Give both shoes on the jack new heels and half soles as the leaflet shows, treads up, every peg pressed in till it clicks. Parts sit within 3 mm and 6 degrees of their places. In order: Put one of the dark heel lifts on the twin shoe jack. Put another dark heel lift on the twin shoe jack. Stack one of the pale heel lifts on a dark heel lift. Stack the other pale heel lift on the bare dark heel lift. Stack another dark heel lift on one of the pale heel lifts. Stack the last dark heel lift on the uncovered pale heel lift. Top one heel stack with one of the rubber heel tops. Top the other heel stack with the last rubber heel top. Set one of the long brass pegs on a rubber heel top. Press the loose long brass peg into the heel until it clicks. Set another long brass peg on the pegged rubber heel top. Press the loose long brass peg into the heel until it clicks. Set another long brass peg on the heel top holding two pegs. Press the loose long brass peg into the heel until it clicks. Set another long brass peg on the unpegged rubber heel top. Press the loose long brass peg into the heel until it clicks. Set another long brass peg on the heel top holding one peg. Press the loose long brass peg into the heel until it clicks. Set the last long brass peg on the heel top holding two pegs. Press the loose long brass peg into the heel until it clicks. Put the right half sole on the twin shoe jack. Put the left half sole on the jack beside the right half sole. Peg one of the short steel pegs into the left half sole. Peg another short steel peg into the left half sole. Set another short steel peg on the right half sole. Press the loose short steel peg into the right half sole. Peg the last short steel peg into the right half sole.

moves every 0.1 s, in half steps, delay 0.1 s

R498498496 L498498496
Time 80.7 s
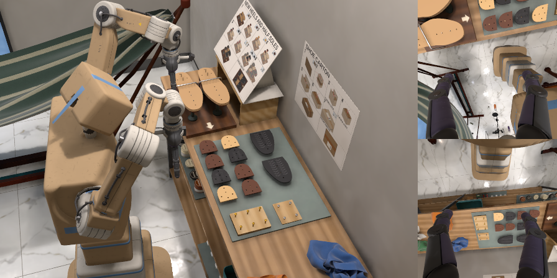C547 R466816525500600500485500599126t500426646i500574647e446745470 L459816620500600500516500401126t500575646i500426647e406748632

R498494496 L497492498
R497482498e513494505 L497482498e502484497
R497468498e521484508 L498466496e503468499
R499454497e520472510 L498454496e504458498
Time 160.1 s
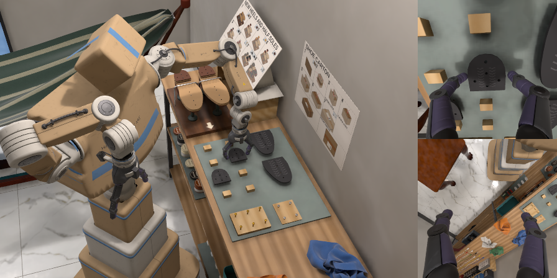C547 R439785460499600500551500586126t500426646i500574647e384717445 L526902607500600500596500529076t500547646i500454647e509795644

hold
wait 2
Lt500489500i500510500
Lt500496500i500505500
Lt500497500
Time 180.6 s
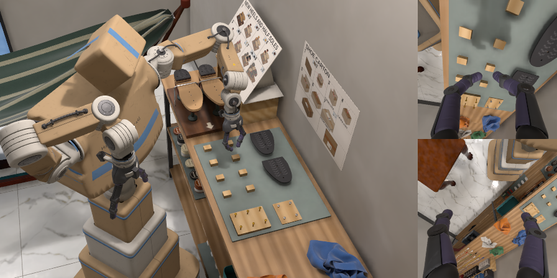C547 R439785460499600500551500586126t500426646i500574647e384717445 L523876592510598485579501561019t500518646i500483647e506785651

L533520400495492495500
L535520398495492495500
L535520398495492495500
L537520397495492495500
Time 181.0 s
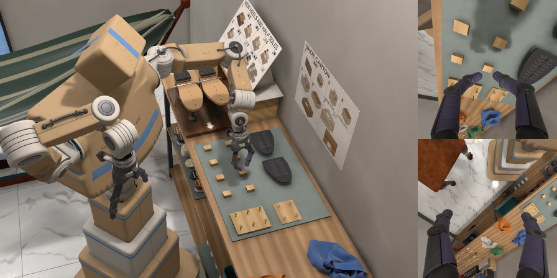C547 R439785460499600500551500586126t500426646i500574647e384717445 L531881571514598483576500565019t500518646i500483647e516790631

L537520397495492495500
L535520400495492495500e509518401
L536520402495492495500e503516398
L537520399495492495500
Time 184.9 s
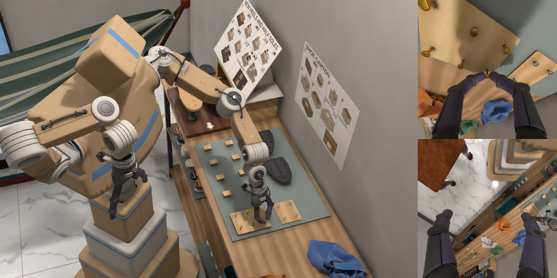C547 R438785460499600500551500586126t500426646i500574647e384717445 L549899523524595480566500575006t500511646i500489647e513804581

L498494502
L498488502
L498466502
L493448509
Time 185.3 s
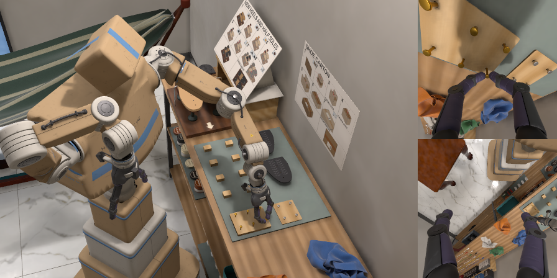C547 R438785460499600500551500586126t500426646i500574647e384717445 L549897523524595480566500575006t500511646i500489647e513804581

L484446539500498502500
L472454571500494502500
L464462594500492500500e523476600
L459470603500492502500e515478601
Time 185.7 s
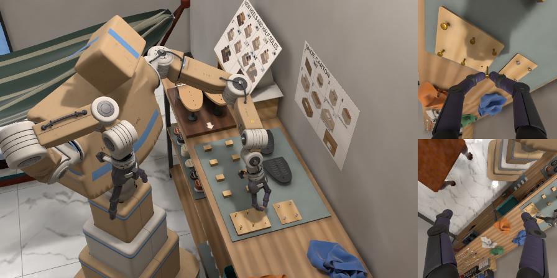C547 R438785460499600500551500586126t500426646i500574647e384717445 L545887532524595480564500577006t500511646i500489647e518798592

L457474606500492502500
L459474603500492502500
L459474601500494502500
L459474603500492502500
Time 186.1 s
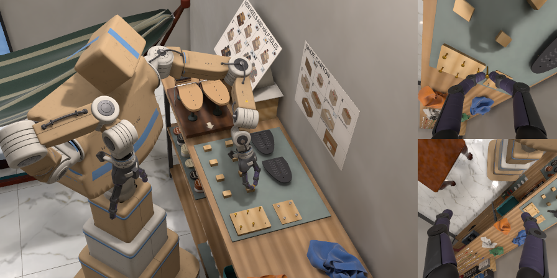C547 R438785460499600500551500586126t500426646i500574647e384717445 L537882553526595481560500580006t500511646i500489647e520794614

L457474606502492502500
L459476601502492502500
L459474603500492502500
L459474603500492502500
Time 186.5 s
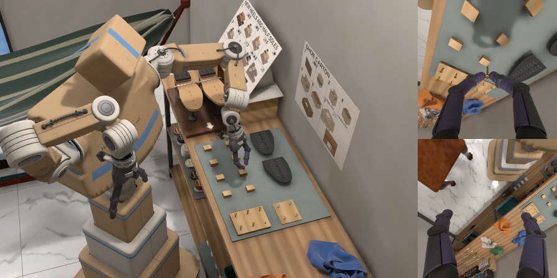C547 R438785460499600500551500586126t500426646i500574647e384717445 L529876575527595483555500584006t500511646i500489647e515790635

L459474601500492502500
L457474602502492502500
L457474602502492502500
L459474601500492500500
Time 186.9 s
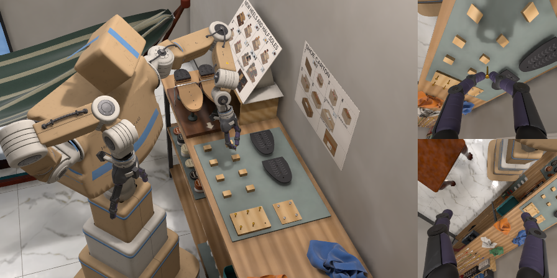C547 R439785460499600500551500586126t500426646i500574647e384717445 L521871597527595484550500587006t500511646i500489647e502785655

L460474599500492500500
L459472601500492500500e375462569
L460472599500492500500
L460474599500492500500
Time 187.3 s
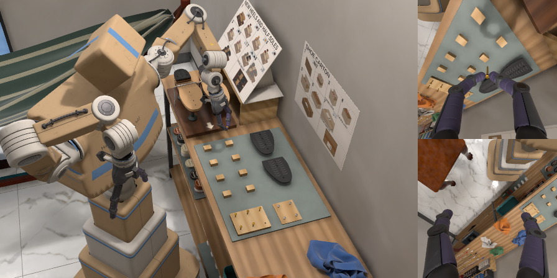C547 R438785460499600500551500586126t500426646i500574647e384717445 L513866618528595486545500589006t500511646i500489647e478776672

L461476603500492500500
L465476602500492500500e378474506
L467480606500492500500e388480497
L471486603500492500500e408484492
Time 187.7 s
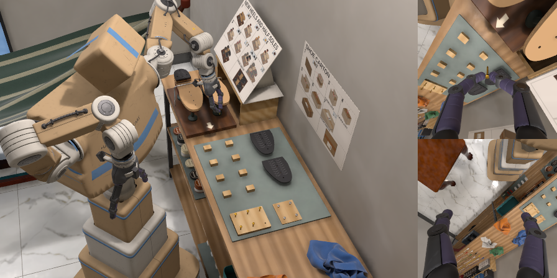C547 R438785460499600500551500586126t500426646i500574647e385717445 L505861640529595487540501592006t500511646i500489647e449769677

L472490609502492500500e429486486
L478492607502492500500t500497499e452488489
L480494608502492500500e466492491
L480496610502492500500i500506497e483494494
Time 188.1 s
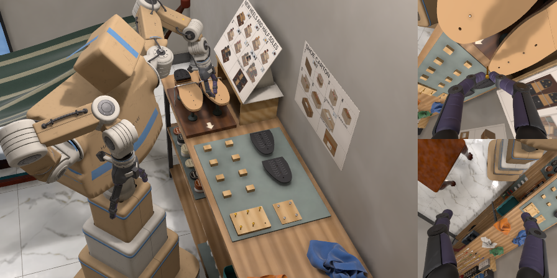C547 R438785460499600500551500586126t500426646i500574647e385717445 L500860663529595489534501594006t500511646i500489647e433766675

L482498606502492500500e493496497
L482496608502492500500e502496500
L480496610502492500500e510502502
L480498610500492502500
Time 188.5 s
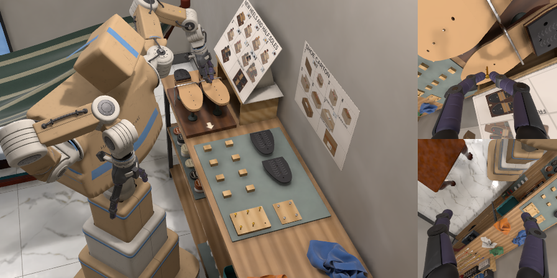C547 R438785460499600500551500586126t500426646i500574647e385717445 L497860686530595490529501596006t500512646i500489647e431765675

L482498606500492502500
L482498606502492500500
L482498610504490499500
L481498604502492500500
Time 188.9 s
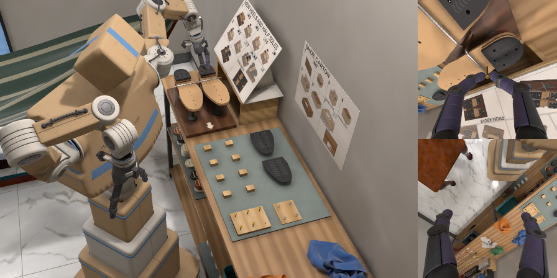C547 R438785461500600500551500586126t500426646i500574647e385717445 L493860709530595491524502597006t500512646i500489646e438766676

L486500571502494500500t500496499i500506498
L492500540
L496500515t500495498
hold
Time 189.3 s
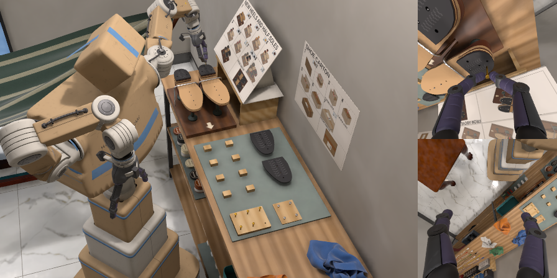C547 R438785461499600500551500586126t500426646i500574647e385717445 L491861723531595492520501598006t500511646i500489647e448771678

hold
L498496498
Lt500497499
L494500499
L491502497
